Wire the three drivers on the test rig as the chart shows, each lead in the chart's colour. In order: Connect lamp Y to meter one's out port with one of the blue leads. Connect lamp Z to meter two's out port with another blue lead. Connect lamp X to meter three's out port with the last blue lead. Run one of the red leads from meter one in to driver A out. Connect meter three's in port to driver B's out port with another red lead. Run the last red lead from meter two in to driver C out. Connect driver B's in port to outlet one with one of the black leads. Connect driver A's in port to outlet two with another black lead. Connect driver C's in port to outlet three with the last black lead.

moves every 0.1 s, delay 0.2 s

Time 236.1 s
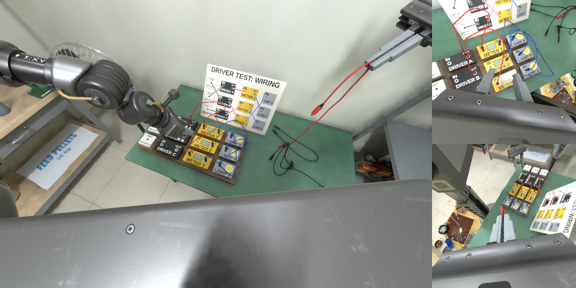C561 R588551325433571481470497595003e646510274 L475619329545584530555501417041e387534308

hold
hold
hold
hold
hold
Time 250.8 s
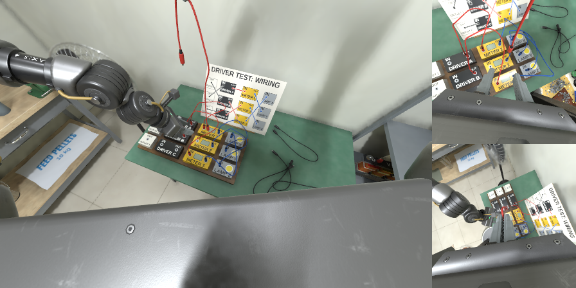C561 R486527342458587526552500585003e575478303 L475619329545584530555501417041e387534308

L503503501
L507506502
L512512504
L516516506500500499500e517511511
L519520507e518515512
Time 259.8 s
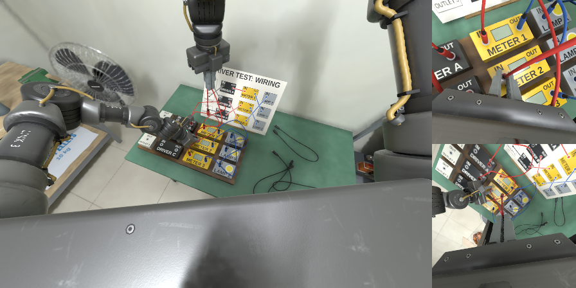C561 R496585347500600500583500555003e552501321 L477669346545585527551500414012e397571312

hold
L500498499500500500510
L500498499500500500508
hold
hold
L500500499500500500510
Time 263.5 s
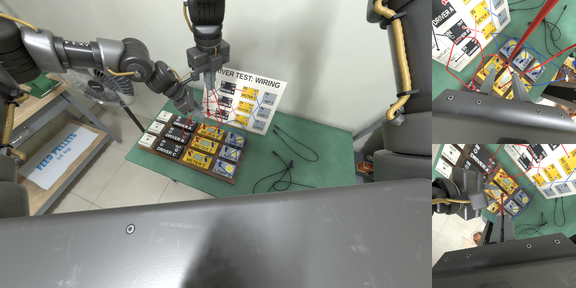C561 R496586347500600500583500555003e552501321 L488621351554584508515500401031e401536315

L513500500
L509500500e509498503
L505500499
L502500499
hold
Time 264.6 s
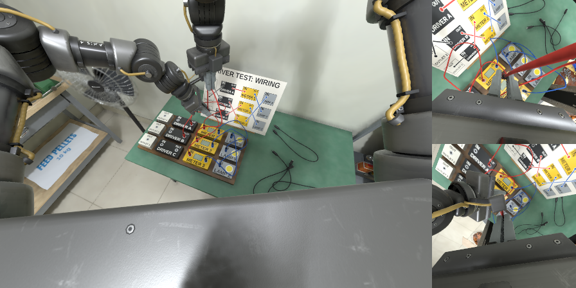C561 R496586347500600500583500555003e553502321 L494621351554584508516500401012e407537317

hold
R495502495501498501500 L493501496
R489505491501496502500 L484503492500499499500
R478511483502492503500 L470505485499498498500
R468516477504488504500 L458508480499497497500
R463524473504486504500 L451513477499494497500e451509476
R463530473504485505500 L450519476499492498500
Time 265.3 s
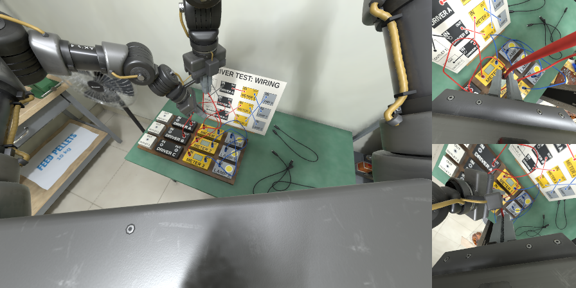C561 R492588344497600501580501560003e550503321 L488623349555583509517499401012e399538315

R467539475504485505500 L453526478500490499500
R472545477504485506500e480525506 L458533481500489499500
R477552480504485506500e480531507 L461541484500487501500
R480554483504485506500 L465543487501486502500
R484556485504486505500 L470545488501486502500e484529483
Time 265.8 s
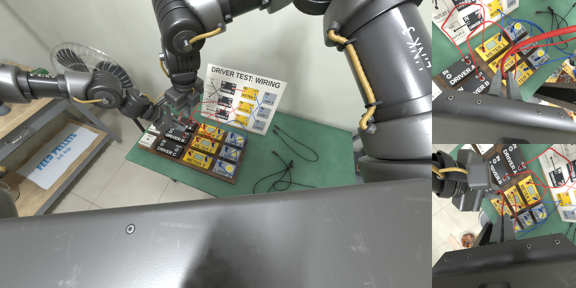C561 R475605332489599507562502579003e541512325 L464634338556581516531497405012e377546302

R489551489504487505500 L477542491501489502500
R497543492503490504500 L487535495501493502500
R503534496502492503500 L495529497
R506524498502495502500 L500520499501499500500
R505515499501497502500 L501512499
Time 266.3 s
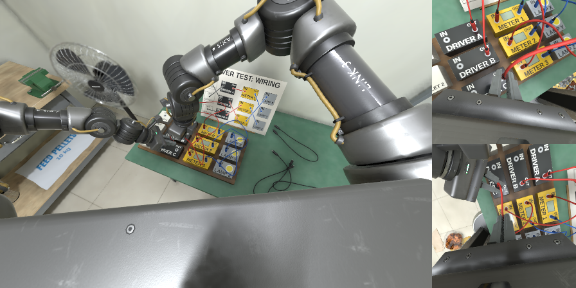C561 R468631325479597509542501591003e535530328 L451655333549583528550500413012e370560294

R503507499 L501505500
hold
hold
hold
L501499499
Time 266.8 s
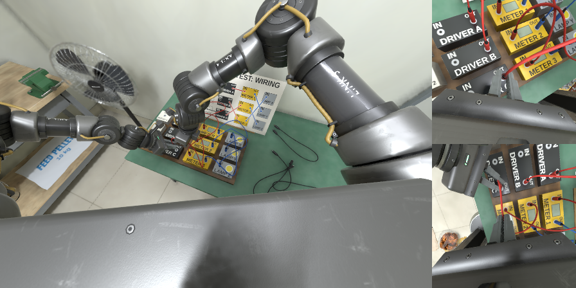C561 R469638324476597509537500593003e536536330 L450661333549582529550500414012e370565294

hold
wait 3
L501503499
L502507498
L502509498e500512497
L501508499e500513496
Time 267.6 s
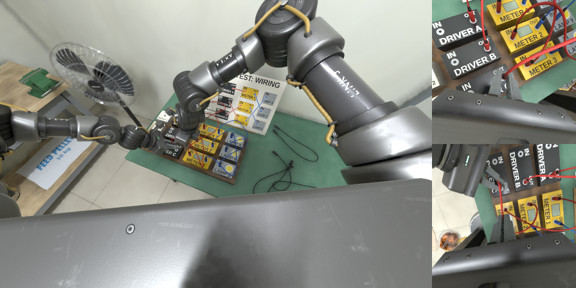C561 R469638324476597509537500593003e536536330 L450661333549582529550500414012e370566294

L500507499e500509497
L500506499e501506499
L501506499
L501506500
R501499500 L501506499
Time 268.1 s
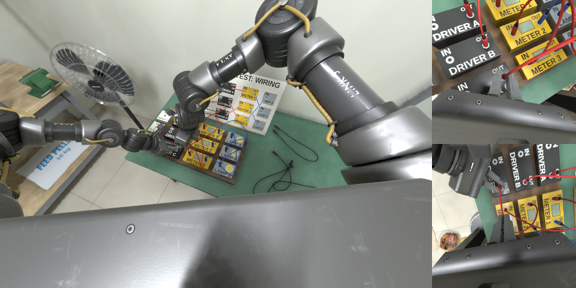C561 R469638325476597509537500593003e536536330 L450666333549582529550500414012e370570293

L501507499
L501508499
L501509499
L500510499
L500511498
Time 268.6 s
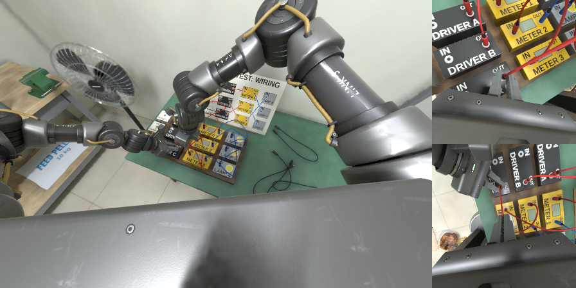C561 R469638325476597509537500593003e536536330 L450667333549582530550501414012e370571293

L500511498
L499510498
hold
hold
hold
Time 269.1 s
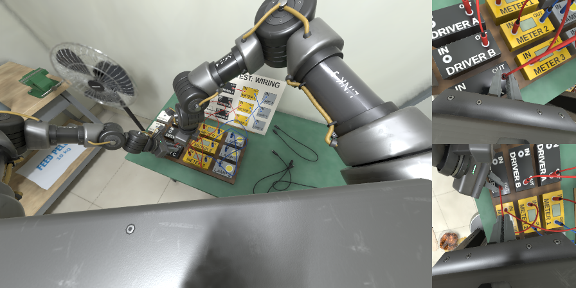C561 R468638325476597509537500593003e535537330 L450668333550581530550501414012e370573292

L500505498
L500501498
L500499498
hold
L500498498
hold
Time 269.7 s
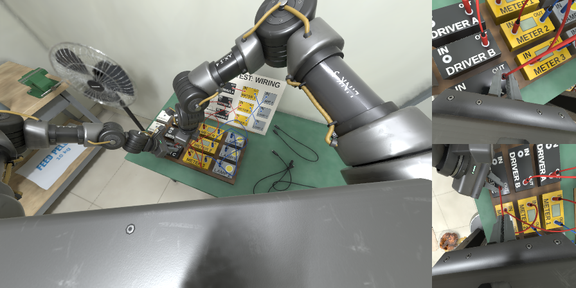C561 R468638324476597509537500593003e536536329 L450668332549582529550501414012e370572291

hold
hold
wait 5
R501499498
hold
hold
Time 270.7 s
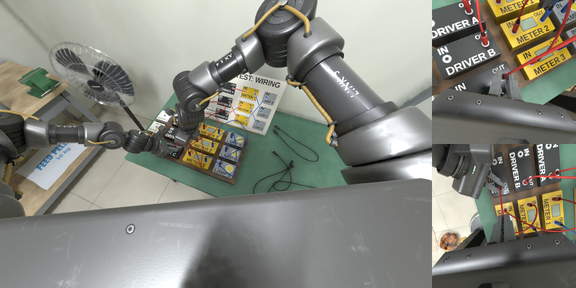C561 R468638324476597509537500593003e536536329 L450668332549582529550500414012e370572292

hold
R501499498
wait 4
R501499498500500500517 L500498498500500500510
L500498498500500500508
hold
hold
R502499499500500500508 L500500499500500500510
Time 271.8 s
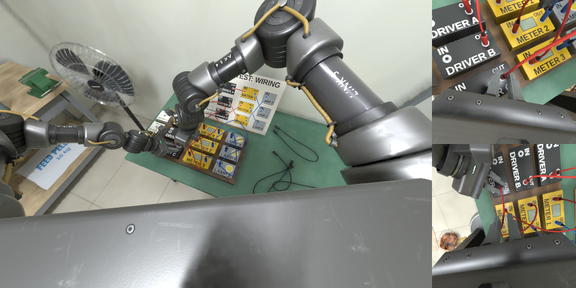C561 R468639324476597509537501593016e535537329 L450668332549582529550500414017e370572292

R504500499
R507499498501500500500 L500498500500500501518
R510496496 L500494499
R514487495500500500500 L497486498500500500500
R516475494499501500500 L494477495
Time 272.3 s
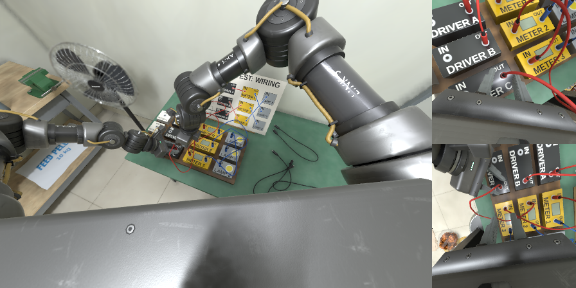C561 R470638324476597510537500593028e536536330 L450667332549582529550501414038e370572292

R522467496496506500503 L491467493
R530466498491513500500 L489461492499500500500
R541472502487521499500 L489455495498500499503e485466489
R551480506484527498500 L490451499497500498500
R558489508483531496500e557494503 L492450507496499499500
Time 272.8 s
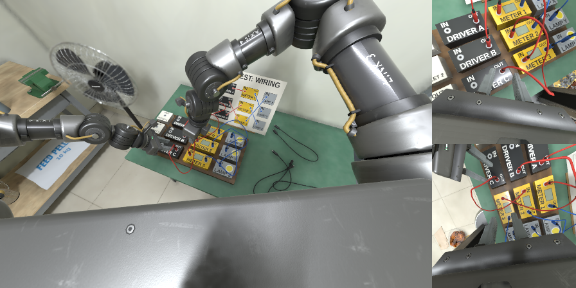C561 R481625323477597505548507587031e547527331 L446653330549582529551500414038e364564288

R562494509483532495500e558498500 L491451518496497499500
R562498508484532494494e555500497 L491456529497495500500
R562500508485532494500 L489463539499492502500
R561501508486533493491 L490468545501490503500
R561503507487534493500 L491473548502488503500
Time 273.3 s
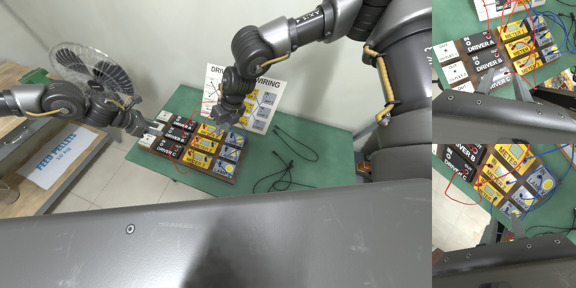C561 R510620327482598489586521546025e575524332 L440629338549583527555495417041e360547285

R560505508488535494500 L493478542502489503500e513485514
R558506509489535495500 L495485530501492502500e512487512
R557508509490536495500 L497491517501495502500
R555510508491536494500 L499496505501498501500
R553512507492536495500
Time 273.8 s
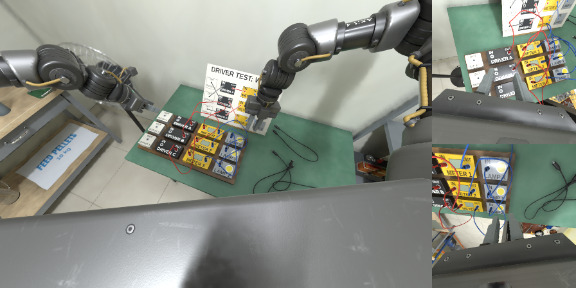C561 R537622331482596479598516491020e603529326 L436619357541584536568499426041e366538291

R553514508492537495500e539513477
R552516508493537496500e537512475 L500500499
R553518510494537496500
R553520511496537497500
R553520512496537497500
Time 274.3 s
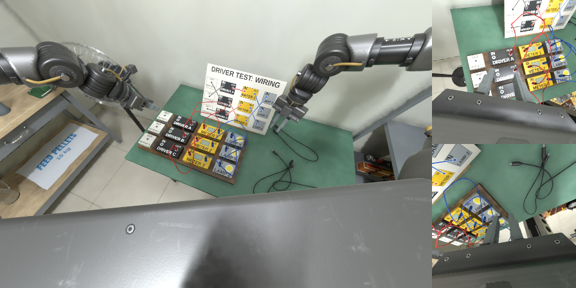C561 R567629336475594479568502427020e624535315 L436618359539584537569500428041e367537292

R554521511497537497500
R554521511498537497500
R555523512500537497500e523514472
R555523513501537497500e520513474
R554526513502536498500e518515476
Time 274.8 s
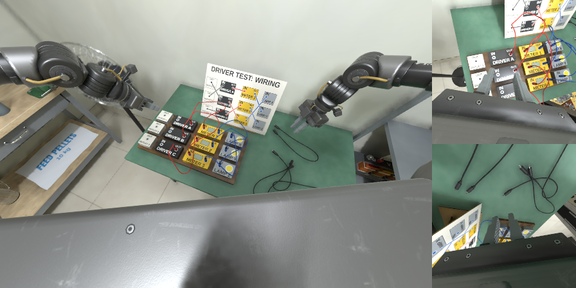C561 R591639341469595490516495401020e640544300 L436618358539584537569500428041e367538291

R553529512503536498500e515516477
R547534509503532497500
R538539506502527496500
R527538502501521497500
R516529500501513497500
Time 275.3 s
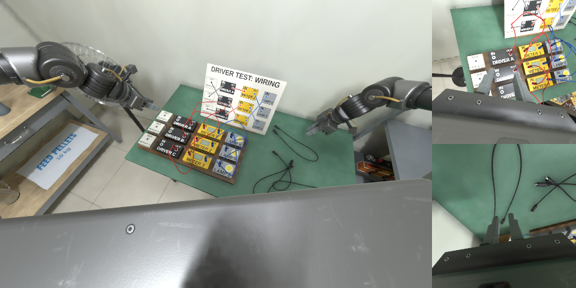C561 R619655348474596512451498413020e648552289 L436618359539584537569500428041e366538292

R508517499501507498500
hold
R500501500
hold
hold
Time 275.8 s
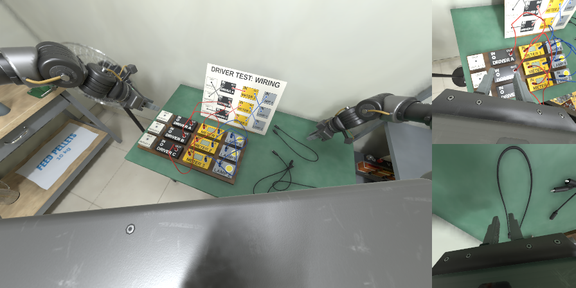C561 R626665348480597517436500423020e648558288 L436618358539584537569500428041e367538292

hold
hold
R499500500
L500500500
R499500500
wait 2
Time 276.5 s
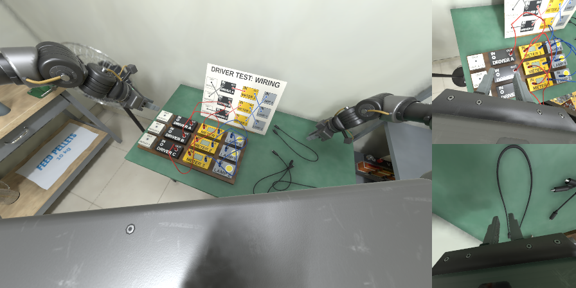C561 R625665348480597517437501423020e648558289 L436618359539584537569500428041e367538292

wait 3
R501510500
R501520500
R501531499499500500500
R501533499
R500530499
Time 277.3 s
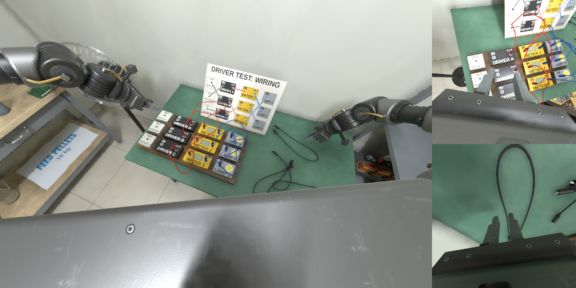C561 R626669349480597517437501423020e647560290 L436618359539584537569500428041e367538292

R501521500e492511508
R500512500
R500506499
R500503499
hold
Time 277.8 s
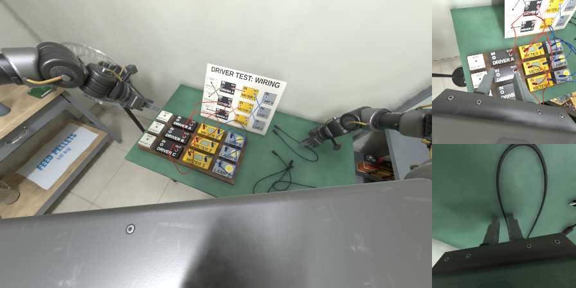C561 R626683348480597516437500423020e642568295 L436618359539584537569500428041e367538292

L500499500
R501500499500500500480
hold
hold
hold
hold
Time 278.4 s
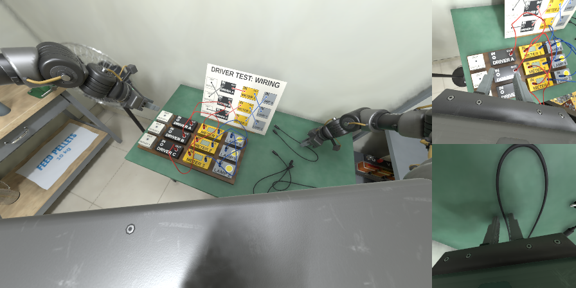C561 R626683348480597516437500423018e642568295 L435618359539584537569500428041e367538292

hold
hold
hold
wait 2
R500497500
R499493500
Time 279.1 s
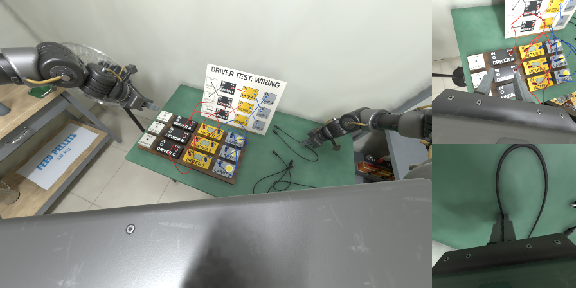C561 R626683348480597516437500423003e642568295 L435618359539584537569500428041e367538292

R499487501500500501500
R497482502500501502500
R495475502499501504500
R493469504498502506500
R490461506498502507500
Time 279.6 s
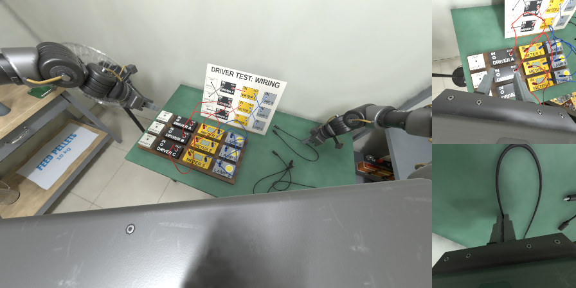C561 R625678349479596516436499423003e644565293 L435618359539584537569500428041e367538292

R488455507498503508500
R486447508498503510500e507476492
R484443508497503512500
R482439510497503512500
R481436511497504513500
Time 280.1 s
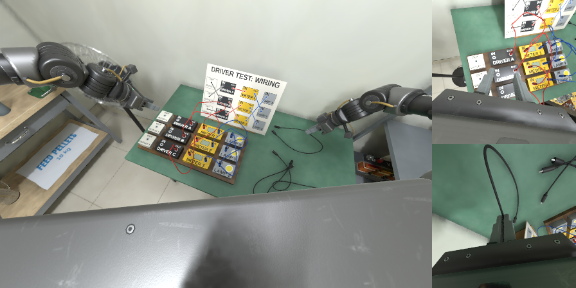C561 R619655352466593515433487426003e647556289 L435618359539584537569500428041e367538292

R481437511498504513500
R481440511498503514500
R482444510498503513500
R483446509498502511500e500484501
R485450508499502510500e499484500
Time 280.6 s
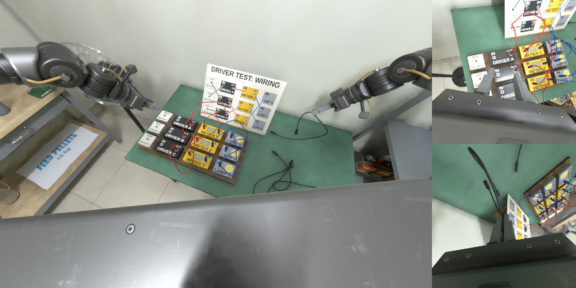C561 R610624357447584514434470431003e649547287 L435618359539584537569500428041e367538292

R485452508499501509500
R486454507500501508500 L500500499
R485454506501500507500
R484452505501500507500
R482451505501499507500
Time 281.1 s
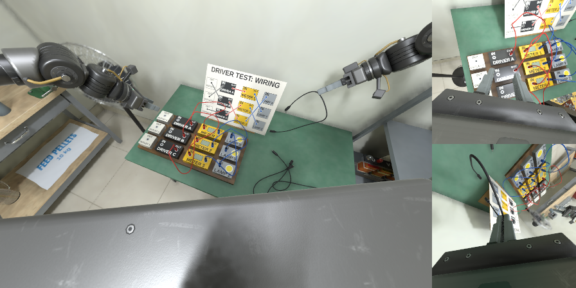C561 R602599362435575515437459434003e649541287 L435618359539584537569500428041e367538292

R480447506502499507500
R477445506502498506500
R473443506502497505500e491479508
R472447505502497505500e489478509
R481466502
